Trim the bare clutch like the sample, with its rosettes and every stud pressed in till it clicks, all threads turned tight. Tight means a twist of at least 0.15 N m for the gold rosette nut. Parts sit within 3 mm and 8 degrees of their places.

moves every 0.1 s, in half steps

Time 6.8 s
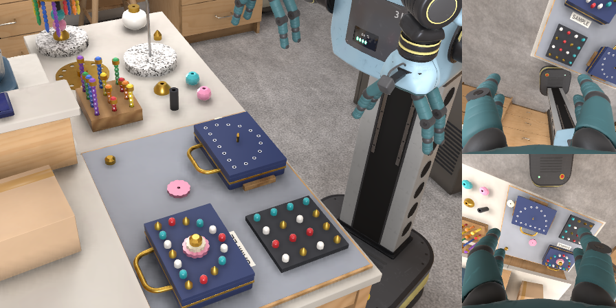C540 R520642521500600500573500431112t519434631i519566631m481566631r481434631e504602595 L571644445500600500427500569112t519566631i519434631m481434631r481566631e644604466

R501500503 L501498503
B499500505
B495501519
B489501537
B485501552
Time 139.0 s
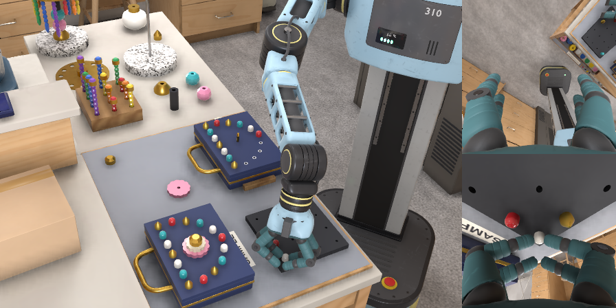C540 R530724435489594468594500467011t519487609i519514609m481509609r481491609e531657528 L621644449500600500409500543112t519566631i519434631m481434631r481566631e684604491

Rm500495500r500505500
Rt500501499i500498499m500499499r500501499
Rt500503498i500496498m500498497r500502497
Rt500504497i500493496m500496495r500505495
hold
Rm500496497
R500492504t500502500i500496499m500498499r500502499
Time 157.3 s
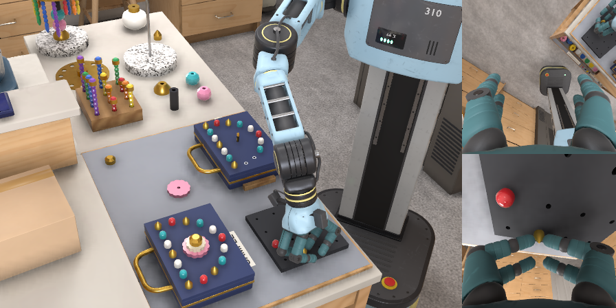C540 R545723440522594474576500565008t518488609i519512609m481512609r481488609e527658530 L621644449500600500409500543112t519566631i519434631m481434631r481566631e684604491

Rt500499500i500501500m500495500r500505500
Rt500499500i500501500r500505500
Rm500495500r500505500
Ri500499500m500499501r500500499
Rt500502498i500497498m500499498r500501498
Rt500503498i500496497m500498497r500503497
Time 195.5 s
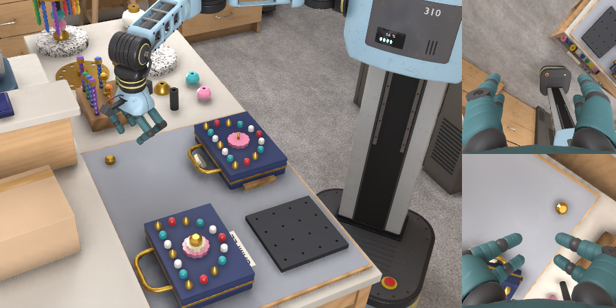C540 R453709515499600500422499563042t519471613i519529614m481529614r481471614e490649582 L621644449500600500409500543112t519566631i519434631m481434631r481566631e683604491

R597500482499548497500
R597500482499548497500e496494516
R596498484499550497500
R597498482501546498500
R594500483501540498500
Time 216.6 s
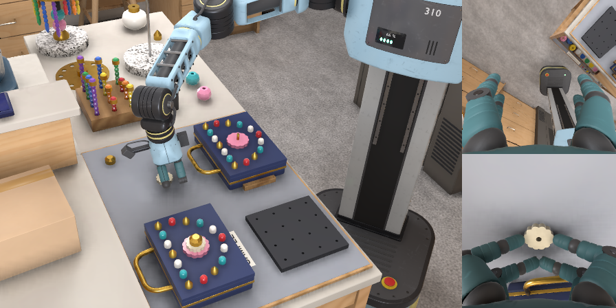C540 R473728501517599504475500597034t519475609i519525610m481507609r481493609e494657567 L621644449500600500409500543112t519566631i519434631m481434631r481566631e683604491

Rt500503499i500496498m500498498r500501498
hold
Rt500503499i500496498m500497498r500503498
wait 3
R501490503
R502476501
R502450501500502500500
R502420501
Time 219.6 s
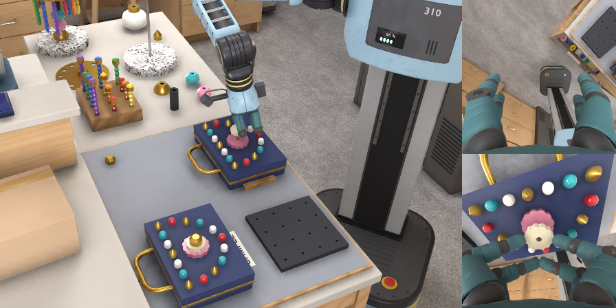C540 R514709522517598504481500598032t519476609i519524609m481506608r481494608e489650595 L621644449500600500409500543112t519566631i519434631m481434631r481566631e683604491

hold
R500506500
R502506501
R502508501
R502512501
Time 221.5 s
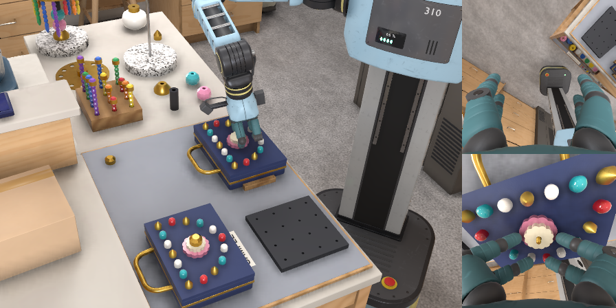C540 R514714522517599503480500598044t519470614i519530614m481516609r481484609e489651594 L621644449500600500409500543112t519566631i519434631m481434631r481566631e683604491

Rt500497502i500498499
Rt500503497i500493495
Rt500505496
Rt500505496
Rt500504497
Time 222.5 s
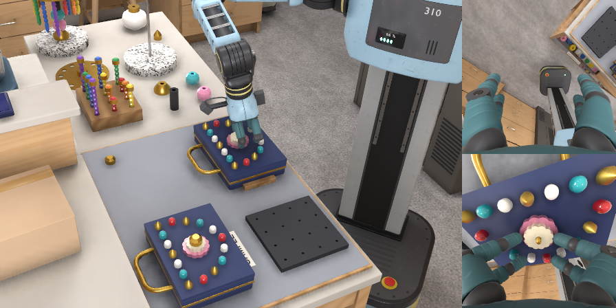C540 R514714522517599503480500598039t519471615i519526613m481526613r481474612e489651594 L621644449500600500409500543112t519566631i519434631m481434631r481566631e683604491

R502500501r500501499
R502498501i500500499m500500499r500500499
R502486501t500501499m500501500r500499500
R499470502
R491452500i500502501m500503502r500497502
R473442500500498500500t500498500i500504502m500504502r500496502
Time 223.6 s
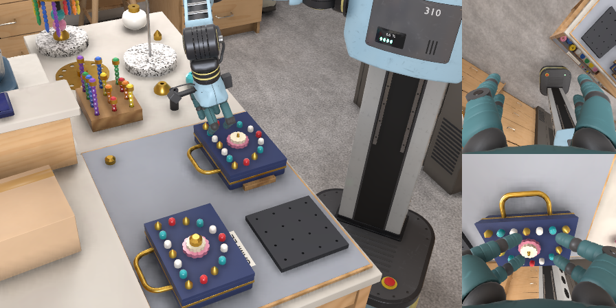C540 R493704521513599506458500591042t519471613i519529613m481529613r481471613e489649595 L621644449500600500410500543112t519566631i519434631m481434631r481566631e683604491

R369500500495446509500e498496479
R369502500495446509500e498498474
R369500500494446511500e499500470
R369500500493446510500e500498464
R368502499493446510500e501500455
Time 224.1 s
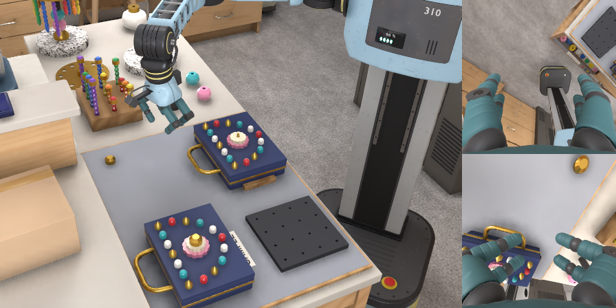C540 R465704520507600505427501568042t519471613i519529613m481529613r481471613e489648590 L621644449500600500409500543112t519566631i519434631m481434631r481566631e683604491

R369502497494446508500e503500445
R370506498494446508500e505502433
R380524497492448507500
R394546497492450507500
R424568499494460508500
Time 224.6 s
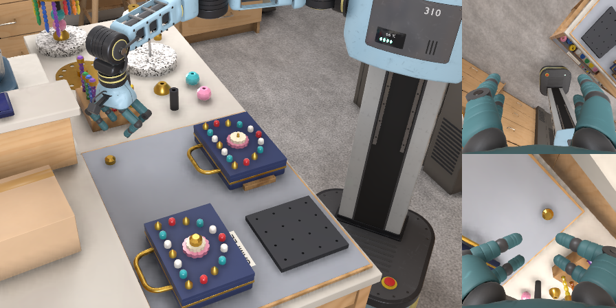C540 R440709519503600501407502537042t519471613i519529613m481529613r481471613e491649576 L621644449500600500409500543112t519566631i519434631m481434631r481566631e683604491

R455580499496472507500
R481574502
R495562502
R499538502498498504500
hold
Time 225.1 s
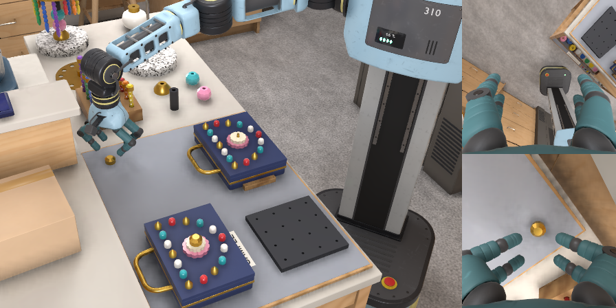C540 R436722518500600500404500529042t519471613i519529613m481529613r481471613e493655569 L621644449500600500410500543112t519566631i519434631m481434631r481566631e684604491

hold
R504500502
hold
hold
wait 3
R505496503
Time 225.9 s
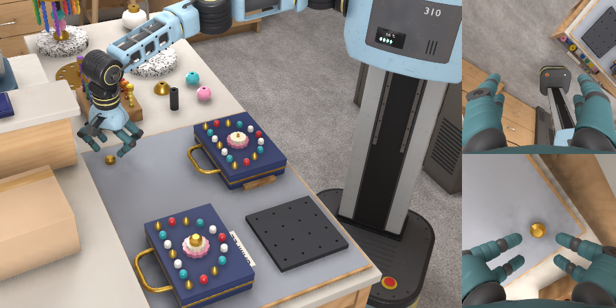C540 R436722518500600500404500529042t519471613i519529613m481529613r481471613e493656569 L621644449500600500409500543112t519566631i519434631m481434631r481566631e683604491

hold
hold
hold
hold
R502510501t500503497i500497497m500497497r500503497
R502522501
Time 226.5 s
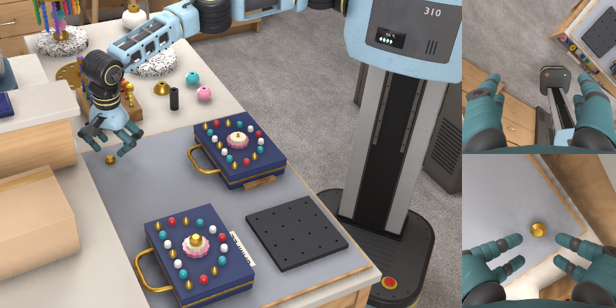C540 R436723519500600500404500529039t519473612i519528612m481528612r481472612e493656570 L621644449500600500409500543112t519566631i519434631m481434631r481566631e683604491

R504528502t500503497
R504528500t500503498i500497498m500497498r500503498
R504518502t500503499i500496498m500495498r500505498
Rt500510495i500485492m500485492r500515492
Rt500504498i500495498m500495498r500505498
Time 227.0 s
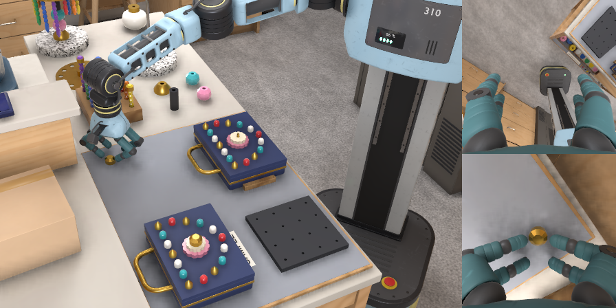C540 R436728518500600500404500529026t519479608i519521608m481521608r481480608e494658568 L621644449500600500409500543112t519566631i519434631m481434631r481566631e683604491

Rt500497501i500503501m500504501r500496501
Rt500495502
Rm500505502
Rt500505501i500496501m500496501r500504501
Rt500505500i500495500m500495500r500505500
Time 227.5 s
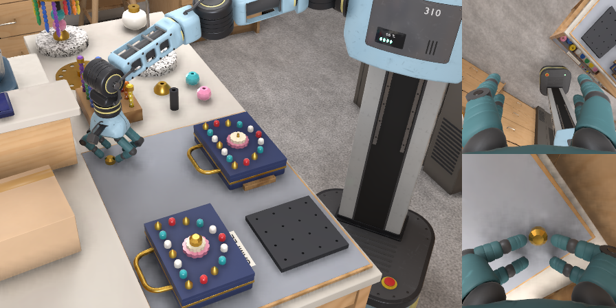C540 R436728518500600500404500529029t519478609i519522609m481523609r481477609e494658568 L621644449500600500409500543112t519566631i519434631m481434631r481566631e684604491

Rt500505500i500495500m500495500r500505500
Rt500505500i500495500m500495500r500505500
Rt500505500i500495500m500495500r500505500
Rt500500499i500497500m500495500r500505500
Rt500499499i500501500m500495500r500505500
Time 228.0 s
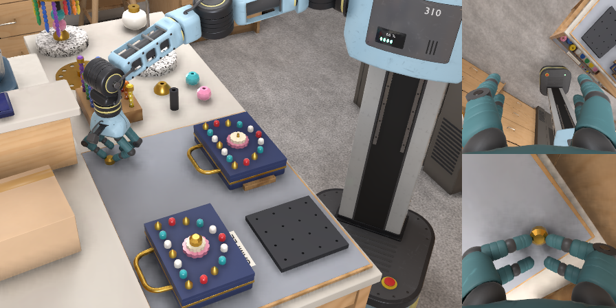C540 R436727518500600500404500529016t519483609i519516609m481514609r481486609e494658568 L621644449500600500409500543112t519566631i519434631m481434631r481566631e684604491

Rm500495500r500505500
Rm500495500r500505500
Rm500495500r500505500
Rm500495500r500505500
Rm500495500r500505500
Rt500503498i500495497m500497497r500503497
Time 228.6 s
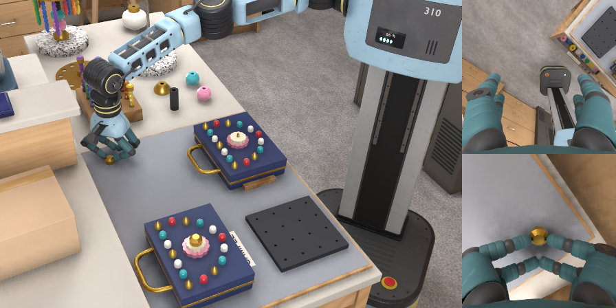C540 R436728518500600500404500529018t519483609i519517609m481507609r481493609e494658568 L621644449500600500409500543112t519566631i519434631m481434631r481566631e683604491

Rt500503499i500494497m500497497r500503497
Rt500503499i500495498
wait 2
Rt500503499i500496498m500496497r500503497
Ri500495498r500504497
hold
R502492501t500504498i500494497m500495497r500505497
R502476501i500493496m500494496r500506496
R502450501500498500500t500505497
R504422502500494500500i500492495m500493495r500507495
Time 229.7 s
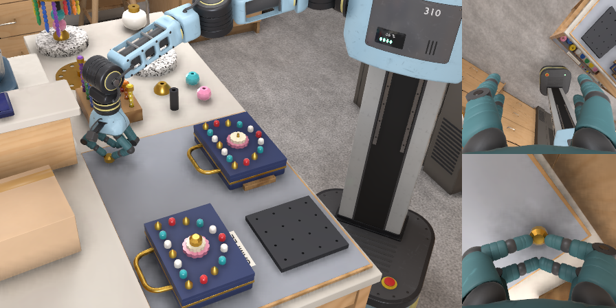C540 R436726518500600500404500529014t519485608i519515609m481506608r481494608e493657569 L621644449500600500409500543112t519566631i519434631m481434631r481566631e683604491

R512400504500480500500
R529390506500458500500t500506496i500490494m500492494r500508494
R556402509500436500500
R588432512500424500500t500507495i500489493m500491493r500509493
R615464512501418498500
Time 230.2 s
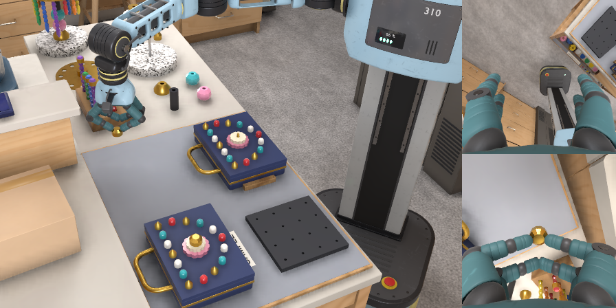C540 R441707519499600500400499504014t519485608i519515609m481505608r481495608e490649581 L621644449500600500409500543112t519566631i519434631m481434631r481566631e683604491

R629484512501416498500t500508495i500488491m500490492r500510492
R635494509501416498500
R636498507501416498500i500486490m500489491r500511491
R637500505502416496500t500509495
R637500505502416496500t500509494i500485489m500488490r500512490
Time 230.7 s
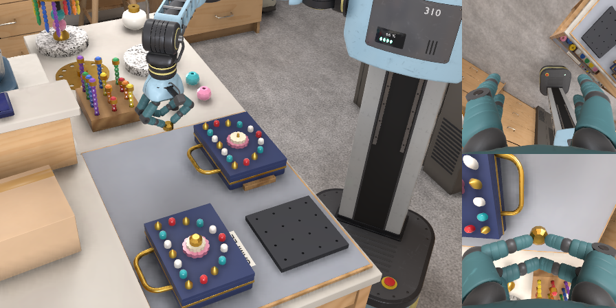C540 R469704521498600500418499442014t519485608i519515609m481505608r481495608e489649596 L621644449500600500409500543112t519566631i519434631m481434631r481566631e683604491

R637500505502418496500
R636500503502418496500t500510493i500484487m500487489r500513489
R627502502502424496500e498496499
R616506501499432497500t500511492i500483486m500486488r500513488e497496492
R594514501499450497500
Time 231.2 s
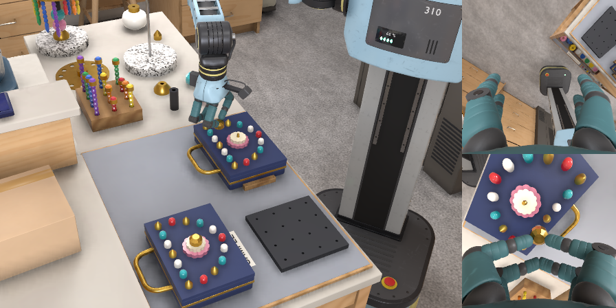C540 R496704522499600500461500408014t519485608i519515609m481505608r481495607e489648598 L621644449500600500410500543112t519566631i519434631m481434631r481566631e683603491

R566524503i500482485m500486487r500514487
R541524503
R521516502501496498500t500512491i500481484m500485486r500515486
hold
Ri500480483m500484485r500516485
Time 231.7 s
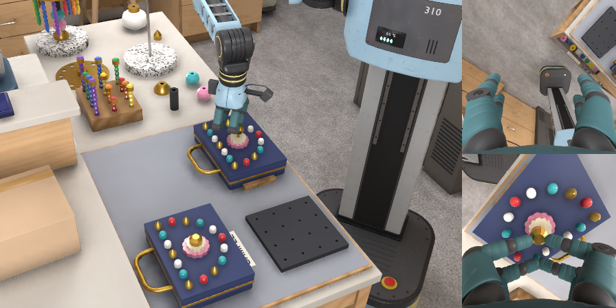C540 R504708522500600500473500404014t519485608i519515609m481505608r481495607e489649597 L621644449500600500409500543112t519566631i519434631m481434631r481566631e683604491

Rt500513490i500480482m500484484r500516484
hold
Rt500514489i500479481m500483483r500517483
hold
R500500500i500478479m500482481r500518482
R499500502
Rt500515488i500478478m500481480r500518481
hold
Rt500515487i500477477m500481479r500519480
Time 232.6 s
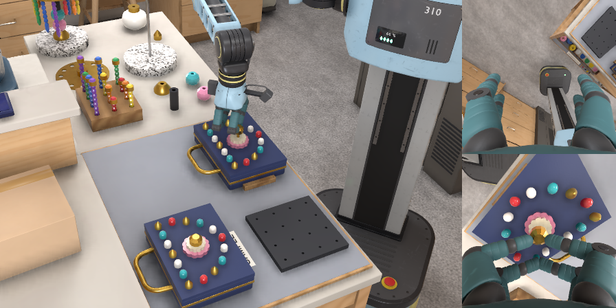C540 R504708522500600500473500404014t519485608i519515609m481505608r481495607e489649597 L621644449500600500409500543112t519566631i519434631m481434631r481566631e684604491

hold
Rt500516486i500476475m500480478r500520478
R500498500500498500500
R502500496500484500500i500476474m500480477r500520477
R501502494500470500500
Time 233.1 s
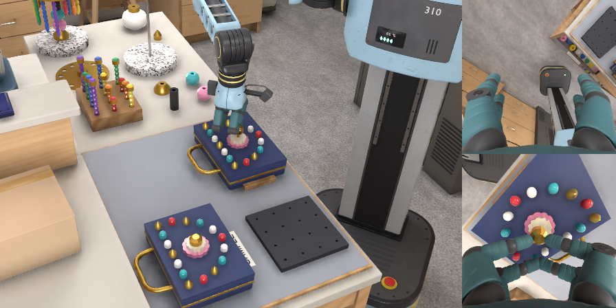C540 R504708522500600500477500403013t519485608i519515609m481505607r481496607e489649597 L621644449500600500409500543112t519566631i519434631m481434631r481566631e684604491

R502504492500458500500t500517485i500475472m500479475r500521476
R502506492500456500500
R503506495500468500500
R501506498t500518484i500474470m500478474r500521474
R502506501
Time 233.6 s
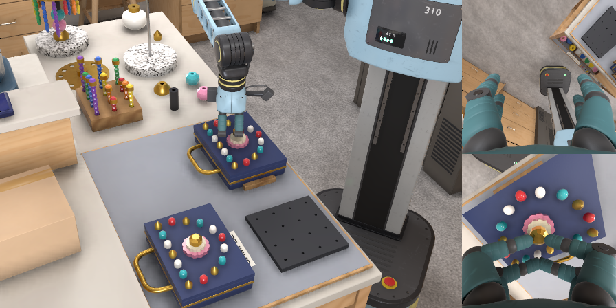C540 R504709520500600501500501400013t519485608i519515609m481504607r481496607e489649595 L621644449500600500409500543112t519566631i519434631m481434631r481566631e683604491

R501508503t500518483i500474469m500478472r500522473
hold
R502504501
hold
hold
R503502508500544500500
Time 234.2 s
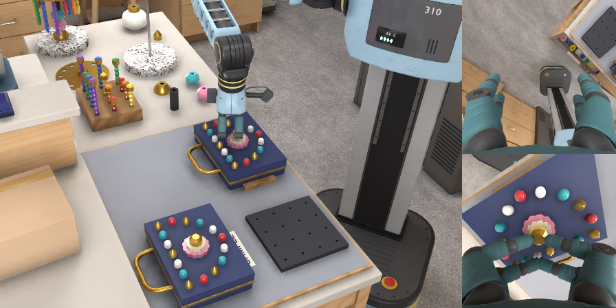C540 R504710520500600500500500400013t519485608i519515609m481504607r481496607e489650595 L621644449500600500409500543112t519566631i519434631m481434631r481566631e684604491

R505502516500590500500
R509502522500628500500
R511502522500640500500
R517502520502644501500
R519502515502644501500e500496504 Le497500501
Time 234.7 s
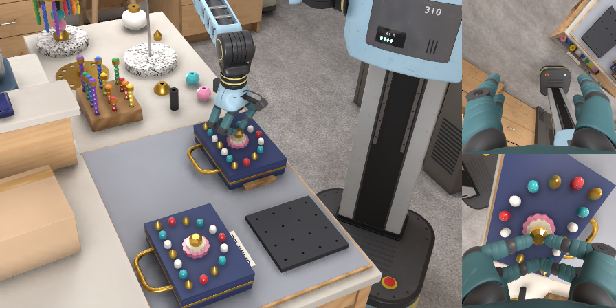C540 R506710524500600499429500429013t519485608i519515609m481504607r481496607e490650599 L621644449500600500409500543112t519566631i519434631m481434631r481566631e683604491

R523502512503646499500e498494499
R524502506501646498500
R524502501501646498500
R524502497500646500500
R522502491500646500500
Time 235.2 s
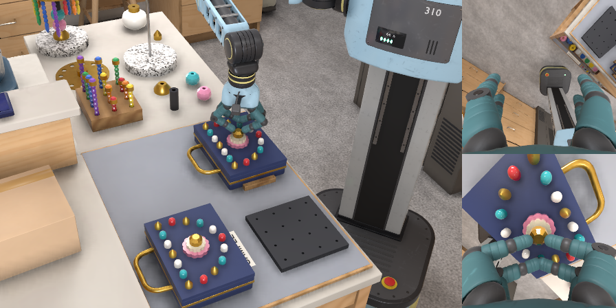C540 R510710525500600500403500524013t519485608i519515609m481504607r481496607e490650599 L621644449500600500409500543112t519566631i519434631m481434631r481566631e683604491

R520502488501644498500
R517502484501644498500
R515502481501644498500
R509502478501646498500e497498471
R505502478501646498500e499496472
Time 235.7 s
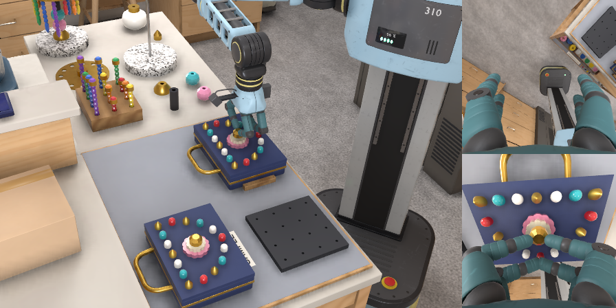C540 R514710522500600500470500595013t519485608i519515609m481504607r481496607e489650594 L621644449500600500409500543112t519566631i519434631m481434631r481566631e683604491

R499502477500646500500
R493502478500646500500
R490502479500646500500
R487502482498644499500
R482502486498644499500
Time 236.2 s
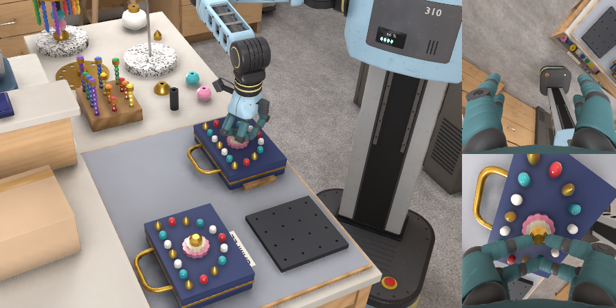C540 R513710517500600501567500575013t519485608i519515609m481504607r481496607e489650590 L621644449500600500409500543112t519566631i519434631m481434631r481566631e683604491

R480502490498644499500e500498491
R478502495500646500500
R476502499500646500500
R476502503499646502500
R478502509499644502500
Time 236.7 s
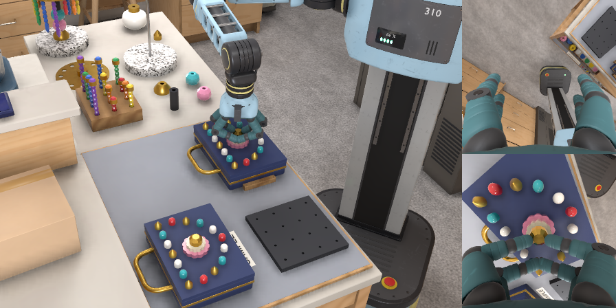C540 R508710516501600500598500481013t519485608i519515609m481504607r481496607e489650590 L621644449500600500409500543112t519566631i519434631m481434631r481566631e683604491

R479502514499644502500
R483502516500638500500
R488502514500600500500
R495502509500556500500
hold
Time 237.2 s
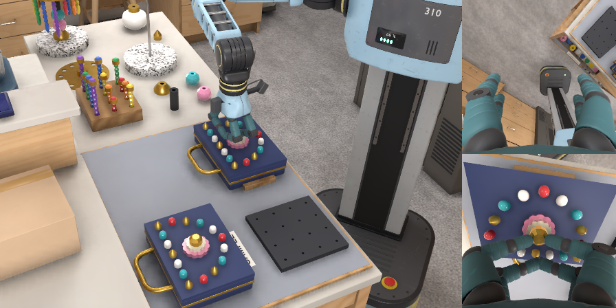C540 R505710518500600500553499415013t519485608i519515609m481504607r481496607e489651593 L621644449500600500409500543112t519566631i519434631m481434631r481566631e683604491

hold
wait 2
Rt500511492i500483486m500486487r500513487
R501502503502498501500t500500499i500500501m500499500r500499500
Rt500498500i500502500m500502500r500498500
R502500501500496500500t500495500i500505500m500504500r500497500
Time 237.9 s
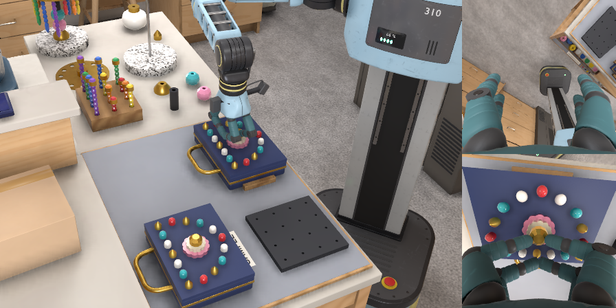C540 R505711518500600500552500414014t519485608i519515609m481506609r481493608e489651593 L621644449500600500409500543112t519566631i519434631m481434631r481566631e683604491

R502500501499494502500t500494501i500506500m500511500r500490500
R503498499499484502500i500506500m500511500r500490500
R507498495500446500500t500501500i500501500e498492490
R514498489500400500500t500502500i500499500r500495500
R520498488500366500500i500498500r500498501
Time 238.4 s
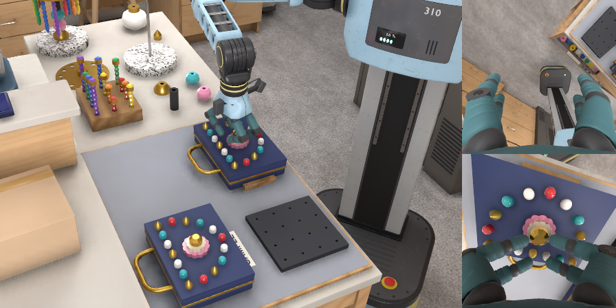C540 R505711517500600500566500425024t519480609i519520609m481517608r481483608e489650592 L621644449500600500410500543112t519566631i519434631m481434631r481566631e683604491

R522500491500352500500m500501501
R525498495500348500500r500499501
R527498500498348499500
R527498505498346499500
R524500510498348499500e499496502
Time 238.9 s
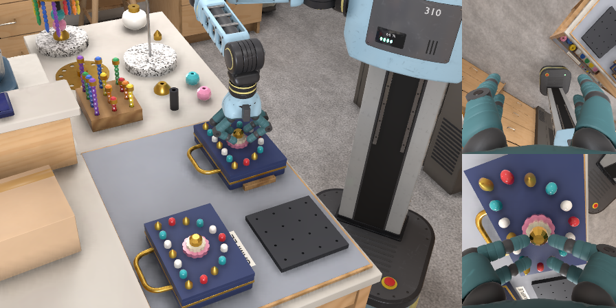C540 R511711516500600500595500530022t519481609i519519609m481518609r481482609e489651590 L621644449500600500409500543112t519566631i519434631m481434631r481566631e683604491

R521500515500346500500e499494506
R517498520500346500500e500494509
R512498524500346500500e500498518
R509498527500348500500e500498522
R502500526500348500500e500498522
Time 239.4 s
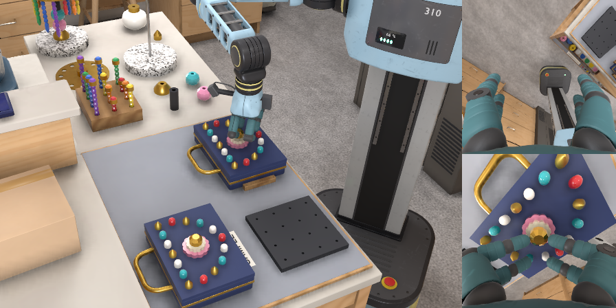C540 R514711520500600500516500599022t519481609i519519609m481518609r481481609e489650592 L621644449500600500409500543112t519566631i519434631m481434631r481566631e683604491

R498500526500346500500
R493498523500346500500
R489498521500346500500
R484498519498348499500
R479500514498346499500
